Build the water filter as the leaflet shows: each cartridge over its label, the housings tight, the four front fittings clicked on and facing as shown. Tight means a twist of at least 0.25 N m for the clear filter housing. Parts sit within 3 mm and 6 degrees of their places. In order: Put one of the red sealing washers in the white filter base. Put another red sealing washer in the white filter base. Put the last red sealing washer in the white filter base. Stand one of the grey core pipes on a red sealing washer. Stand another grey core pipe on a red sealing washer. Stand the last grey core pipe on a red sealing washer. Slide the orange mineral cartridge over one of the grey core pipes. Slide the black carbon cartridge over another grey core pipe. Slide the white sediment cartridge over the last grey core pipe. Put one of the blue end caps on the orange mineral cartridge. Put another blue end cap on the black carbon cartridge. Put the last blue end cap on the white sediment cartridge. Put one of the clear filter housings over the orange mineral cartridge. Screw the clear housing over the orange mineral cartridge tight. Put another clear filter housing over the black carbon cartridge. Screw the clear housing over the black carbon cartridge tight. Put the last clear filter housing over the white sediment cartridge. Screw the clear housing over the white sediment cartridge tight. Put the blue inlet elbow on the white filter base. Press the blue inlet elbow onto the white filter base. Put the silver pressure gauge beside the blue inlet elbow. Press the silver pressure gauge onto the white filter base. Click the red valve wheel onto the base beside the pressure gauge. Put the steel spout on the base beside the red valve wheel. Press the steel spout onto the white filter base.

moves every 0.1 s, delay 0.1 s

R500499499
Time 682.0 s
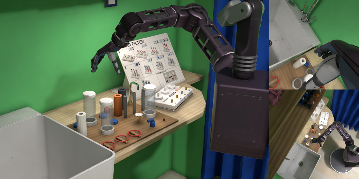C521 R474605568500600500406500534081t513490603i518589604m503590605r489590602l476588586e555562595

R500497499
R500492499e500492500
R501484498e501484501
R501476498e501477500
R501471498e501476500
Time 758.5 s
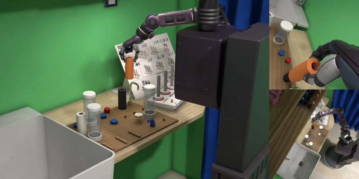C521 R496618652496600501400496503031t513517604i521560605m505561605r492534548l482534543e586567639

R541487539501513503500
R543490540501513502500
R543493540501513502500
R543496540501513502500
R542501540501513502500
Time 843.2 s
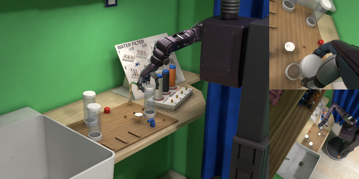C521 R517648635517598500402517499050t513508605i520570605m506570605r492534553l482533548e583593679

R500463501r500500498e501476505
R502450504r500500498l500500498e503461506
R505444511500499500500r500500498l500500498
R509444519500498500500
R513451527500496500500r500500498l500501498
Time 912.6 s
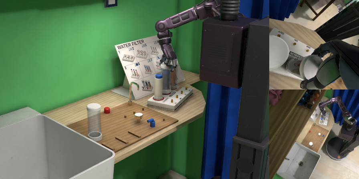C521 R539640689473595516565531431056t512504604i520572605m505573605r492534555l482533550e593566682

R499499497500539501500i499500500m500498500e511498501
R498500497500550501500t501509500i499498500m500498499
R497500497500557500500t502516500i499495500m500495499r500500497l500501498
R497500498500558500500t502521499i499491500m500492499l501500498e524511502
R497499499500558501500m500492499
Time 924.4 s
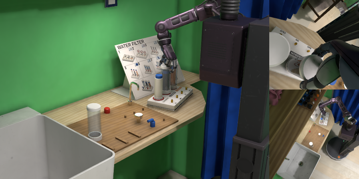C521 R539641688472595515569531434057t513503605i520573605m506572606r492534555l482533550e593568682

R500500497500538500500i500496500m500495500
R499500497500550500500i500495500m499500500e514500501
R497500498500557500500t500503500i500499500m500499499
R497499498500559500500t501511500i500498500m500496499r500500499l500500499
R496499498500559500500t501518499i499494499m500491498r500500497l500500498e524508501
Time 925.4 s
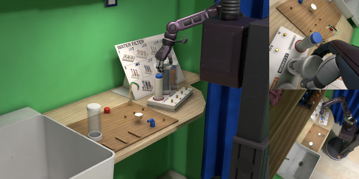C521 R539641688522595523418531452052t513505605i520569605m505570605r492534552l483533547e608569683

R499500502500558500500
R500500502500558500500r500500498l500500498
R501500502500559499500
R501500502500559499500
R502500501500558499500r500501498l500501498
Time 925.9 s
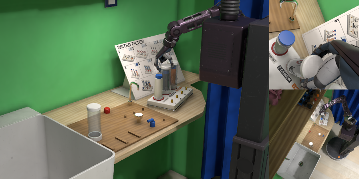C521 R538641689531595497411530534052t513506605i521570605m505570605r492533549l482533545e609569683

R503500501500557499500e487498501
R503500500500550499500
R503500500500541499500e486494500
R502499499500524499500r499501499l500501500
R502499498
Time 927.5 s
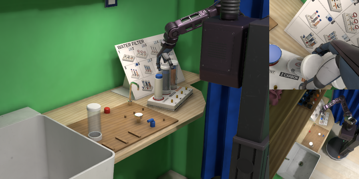C521 R539641689530595489423531556068t513499605i520580605m506580606r491534551l482533546e607569683

R500499496500442500500i500499500l501499503
R500499497500442500500r500500502
R501500497500442500500r500500502
R502500497500443500500l500500501
R502499497501442500500r500500502l500500501e493504501
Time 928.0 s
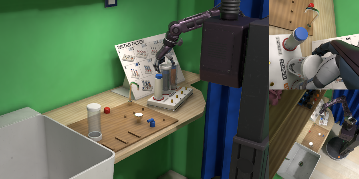C521 R539641688526595518411531467067t513500605i520579605m506579606r491534554l482532549e610572683

R502499497501442500500
R502500498500442500500
R502500498500442500500e484502501
R502500499500442500500
R502499499501442500500e482498500
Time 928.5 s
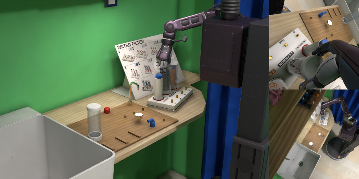C521 R539641688498595532479531407067t513500605i520579605m506579606r491534555l482532550e603573683

R503500499500442500500e480491499
R503499500500442500500e477484498
R502499501501444500500e478486498
R501499501501451500500
R501500501500461500500e487493498
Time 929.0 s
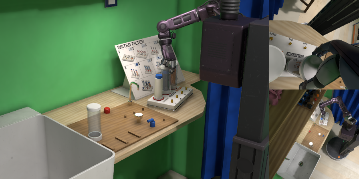C521 R539641688474595520557531424067t513500605i520579605m506579606r491534555l482532550e595569683

R501500500500476500500
hold
hold
hold
R500499499t500504500i500496500m500496500
R500499499500501500500
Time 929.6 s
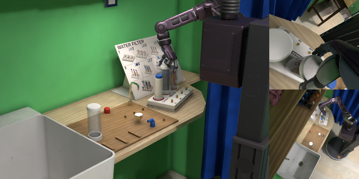C521 R540641689470595511576531443066t513500605i520578605m506579606r491534555l482532550e592567682

R500499499500503500500t500504500i500496500m500495500
R500499499500505500500t500504500i500496500m500495500
R500499498500514500500t500499500i500496500m500495500
R500500498500523500500i500496500m500495500
R500500497500529500500i500495500m500495500
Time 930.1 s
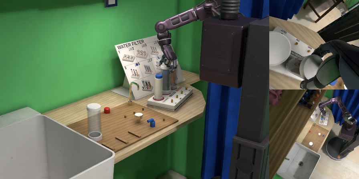C521 R539641689472595515568531434057t512503605i520572605m506572606r491534555l482532550e593567682

R499499497501532500500m500500499e508497500
R498499498501534500500t500505500i500499500m500498499
R497499498500533500500t501513500i499497500m500495499r500500498l500501498
R498499498500522500500t501519499i499493499m499491498l501500498
Ri499491499r500500498
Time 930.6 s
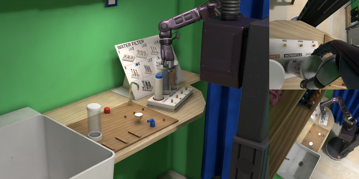C521 R539641688484595528524531408053t513505605i520571605m506571605r491534554l482533549e596567683

Rt500518498i499489499m499489498r500500498l501500498
R499499499500500501500r500500498
Rr500500498l500500498
Rr500500498l500500498
R499499499501505500500
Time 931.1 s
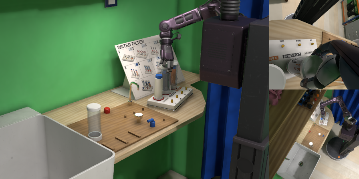C521 R539641688485595528520531407052t513506604i520570605m505570605r492534551l482533546e597567683

R499499498501515500500r500500498l500501498
R498499498501524500500
R498499498500527500500r500501498
R498499499500527500500e511505501
R498499499501527500500
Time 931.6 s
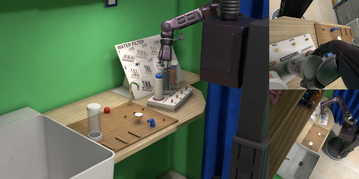C521 R539641688495595531491530405052t513506604i520570605m505570605r492534549l482534544e599567683

R498499499501521500500t499518498r500501499l500501499e510507501
R499499499501511500500
hold
hold
R499499499501510500500
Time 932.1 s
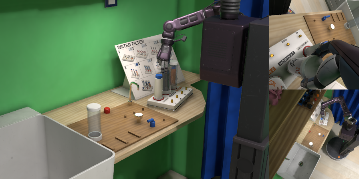C521 R539641688502595532468531410051t513506604i520570605m505570605r492535548l482535543e603570683

R498499500501521500500
R498499500501527500500
R498499500501527500500t498518498m500489498r500501499
R498499500501527500500
R499499500501525500500
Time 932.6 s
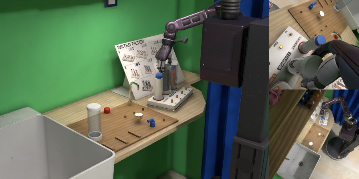C521 R539641688515595528435531430051t512506604i521570605m505570605r492536547l482535543e606569683

R499499500501517500500
hold
hold
hold
R499499501500510499500
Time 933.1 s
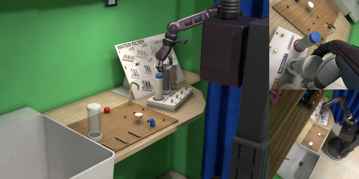C521 R539641688518595526425531441051t512506604i521570605m505570605r492536547l482535543e608569683

R499499501500520499500
R499499501501526499500e505504500
R499499501501527500500t500517499
R499499502501528500500
R499499501501526499500
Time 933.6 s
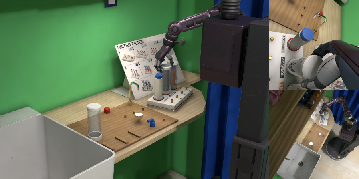C521 R539641688527595516408530475051t512506604i521570605m505570605r492536547l482535543e610570683

R500499501501517499500
hold
hold
hold
R500499501500510499500
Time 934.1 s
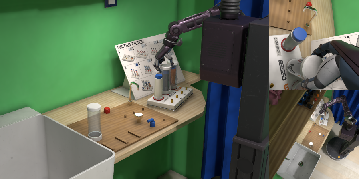C521 R538641688529595512405530489052t512506604i521569605m506570605r492536547l482535543e610570683

R500499501500521499500
R500499502501527499500
R501498502501528499500t502518499i498490499
R501498502501528499500t505518499e496496500
R501499503501526499500
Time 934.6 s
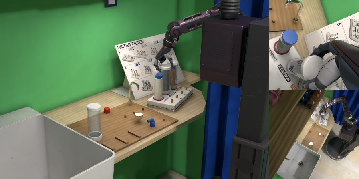C521 R538641688531595501407530523051t507506604i522569605m507571605r492536547l482535543e609570683

R501499502501518499500t510518499i496490499m499488498
Rt513518499
hold
Rt514518499i497489499
hold
Rt515519499i496489499
Rt512514500i497491499m499492499
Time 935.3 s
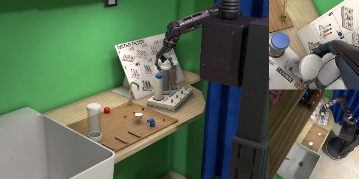C521 R538641689531595496413530540051t507506604i521570605m506569605r492536547l482535543e609569683

Rt504505500i499497500m500497500
Rt500499500i501501500m500501500
Rt500497500i501503500m500503500
R501499498t500495500i500505500m500505500
R501499498500501499500t503490500i499512500m499511500r500498502l500500501
R500499499t504494500i498510500m499510500r500497503l500498505
Rt505497500i499505500m499506500r500499504l500499504
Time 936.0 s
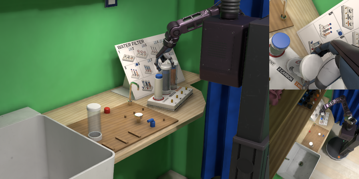C521 R539641689532595495414531541068t508498604i521579606m506578605r492535548l482535544e608569683

Ri499500500r500499503l500499502
Rm500499500r500500502l500500501
R500497498t501500500r500500502l500500501
R500485498r500500502l500500502
R497474494500499500500
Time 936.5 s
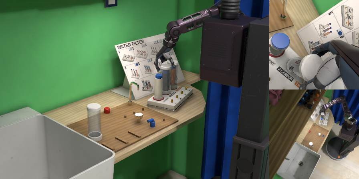C521 R539641689532595495414531541072t512497604i520581605m506581605r492534552l481533547e608569683

R486476480500496501500r500500502
R474484464500492501500r500500502l501500502e477487499
R467494454499490501500r500500502
R465498451499490502500
R465500450499490502500
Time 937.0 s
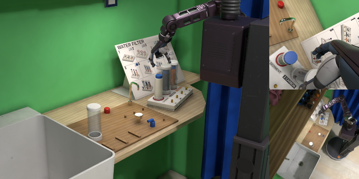C521 R530632678531595498411530533072t512497604i520581605m506581605r492534555l482533550e601564682

R465501450499489502500e457495494
R465501449499489502500e455495491
R465501450499490503500e457497489
R465501450499490503500e456500486
R466501451499490502500e456501483
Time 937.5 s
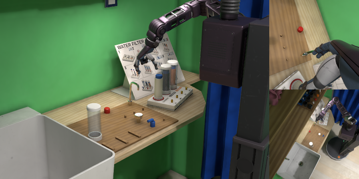C521 R513633653528596502405527516072t512497604i520581605m506581605r492534555l482533550e579562679

R466501451499489502500e457501480
R466500451499489502500
R465501450498489502500
R465501450498490502500
R465501450499490503500
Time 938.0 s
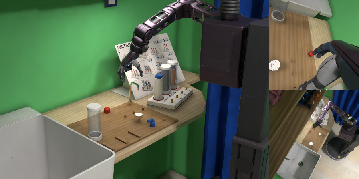C521 R494633627524597505403524496072t512497604i520581605m506581605r492534555l482533550e553564665

R466500451499490503500e464506467
R466500451499489502500e466506464
R465501450498489502500e467509461
R466501450498489502500e470513460
R466501451498490502500e473524460
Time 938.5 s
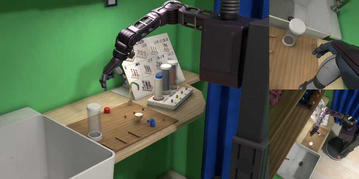C521 R476634602520598506405521478072t512497604i520581605m506581605r492534555l482533550e536568647

R466500452499490503500e476534459
R468502455499490503500
R476507465499492502500e485532462
R485511477e494530474
R494509490500498501500
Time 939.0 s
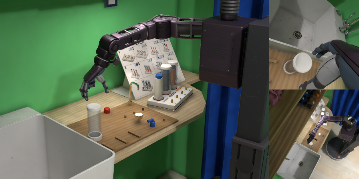C521 R462635582517598507409518463072t512497604i520581605m506581605r492534555l482533550e528580630

hold
hold
hold
hold
hold
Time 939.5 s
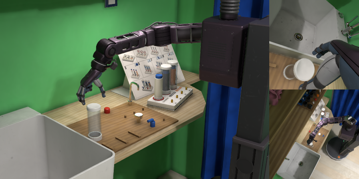C521 R460637580516598507409518461072t512497604i520581605m506581605r492534555l482533550e528585626

hold
R501500500
hold
R501500500
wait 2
R500507500
R500515500500501500500
R500519499
R500517499
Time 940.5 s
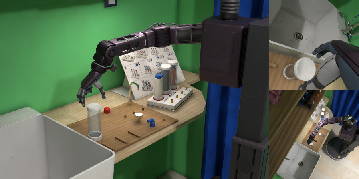C521 R460640580516598507409518462072t512497604i520581605m506581605r492534555l482533550e528587626

R501515499
R501513499
R501508499
hold
hold
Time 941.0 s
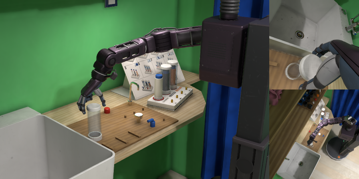C521 R460648580516598507409518462072t512497604i520581605m506581605r492534555l482533550e528591625

hold
Rt501506500i500495500m500494500
hold
Rt500506500
Rt500506500i500496500m500495500
Rt500506500i500495500m500495500
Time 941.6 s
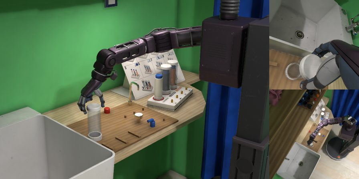C521 R460648580516598507409518462060t513503604i520577605m506575605r492534555l482533550e528591625

Rt500506500m500495500
Rt500505500i500496500m500495500
Rt500500501i500495500m500500501
hold
Rt500505500i500499500m500498500
Rt501514499i499497500m500494499r500500498l500500498
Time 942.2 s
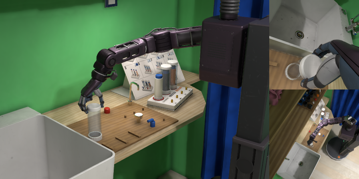C521 R460648580516598507409518462053t513506605i520570605m506572606r492534555l482533550e528591625

Rt501521497i499494499m500491498
R502494501t501520497i499492499m500491498r500500497
R504484504i499490499m500489498l501500498
R511476513499499500500r500500498
R521475527r500500498l501500498
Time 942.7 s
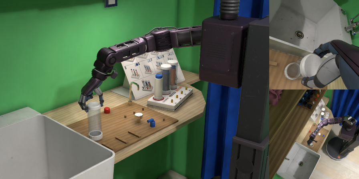C521 R460645581516598507409517462049t513510605i520571605m506572605r492534553l482533548e528590627

R530477538500498500500r500500498l500500498
R534478543500498500500
R535477543500497500500r500500498l500500498
R535477544
R535477544500497499500
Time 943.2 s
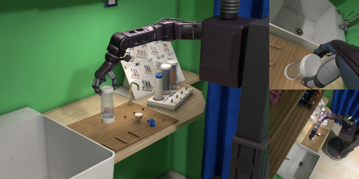C521 R474634599515599507410516459049t513509604i520571605m506571605r492534550l482533545e538585650

R535477544500497499500r499501498l500501498
R535477544e540487537
R535477543500498499500e541486533
R535478543500498499500e543487530
R535477543500497499500
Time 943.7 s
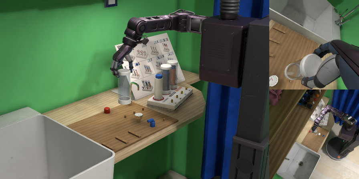C521 R491623621515599507412517456049t513509604i520571605m506571605r491534548l482534543e557579669

R535477544t500518497r500501500l500501500
R535477544501497500500e547481519
R534477543e546480515
R534477543500497499500e547481512
R534478543e544485508
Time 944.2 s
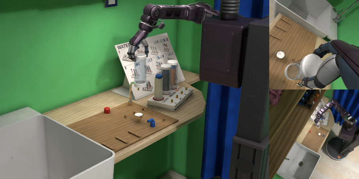C521 R510611645514599508414517452049t512509604i520571605m506571605r491535547l482535543e585570681

R534477543500498499500e543485505
R534481542501498500500e542485502
R533487541500497500500e539489500
R526499533e530499500
R516513520e518506500
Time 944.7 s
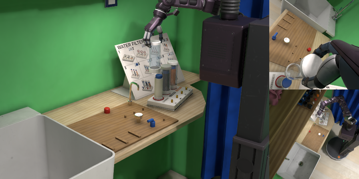C521 R525603665514599508416516448049t512509604i520571605m506571605r491535547l482535543e602565683

R506518507
R501512500
hold
R500500498501500500500
hold
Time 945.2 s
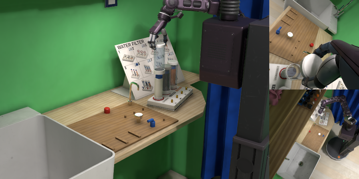C521 R529608670515599508416517448049t512509604i520571605m506571605r491535547l482535543e606567683

hold
hold
hold
R499499498
hold
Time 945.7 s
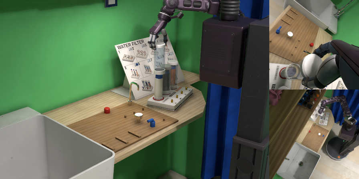C521 R529608671515599509416517448049t512509604i520571605m506571605r491535547l482535543e606567683

R499499498
hold
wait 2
R501503498500500501500
R502508498500500503500
R503517498t502519498m499489498r500501499
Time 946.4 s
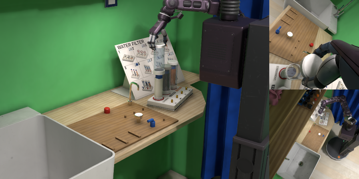C521 R529609670514599509416516448049t512509604i520571605m506571605r491535547l482535543e606567683

R502525498
R500533499
R499537499
R499538499
R500537498
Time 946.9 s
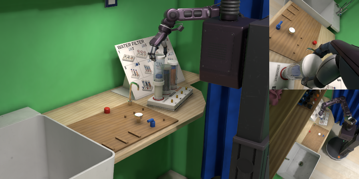C521 R529623670512599509416515448049t513509605i520571605m505571605r492536547l482535543e608573683

R500531498
R500523498
R500517499e499504500
R500513499t500519497e499502500
R500507499501502500500e501500500
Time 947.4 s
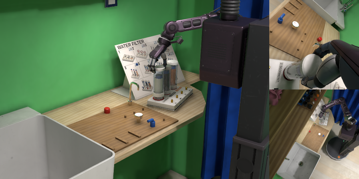C521 R529637670512599509416515448049t513509605i520571605m505571605r492536547l482535543e607578683

R500502499501507500500e503499500
R500500499500516500500
R500500499500525500500
R500500499500537499500
R500500499500548499500
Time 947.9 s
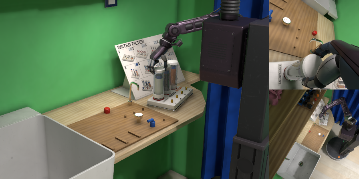C521 R529638670514599506405515471049t512509604i520570605m505571605r492536547l482535543e609578683

R500500500500554499500
R500500500500556500500
R500500499500555500500
R500500499500555500500e476497502
R500500499500555499500
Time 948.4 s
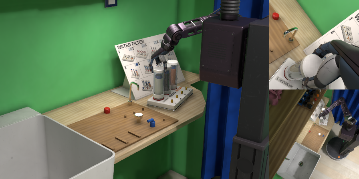C521 R529638670513599492419515556049t512509604i520570605m505571605r492536547l482535543e607579683

R501500498500554499500
R501500498500549499500e456458494
R501499499500539499500e461454491
R501499499500524499500
Re491490497
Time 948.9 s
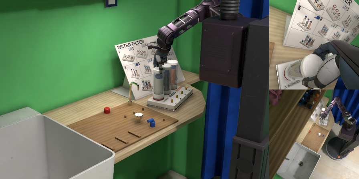C521 R529638670503599486486515598049t511510604i520570605m505571605r492536547l482535543e587565681

hold
hold
hold
R501500498t501509499i500495500m500495499
R501500498499499500500t500499500i500499500m500499500e501493499
R501500498499495500500t500498500i500502500m500502500e501489498
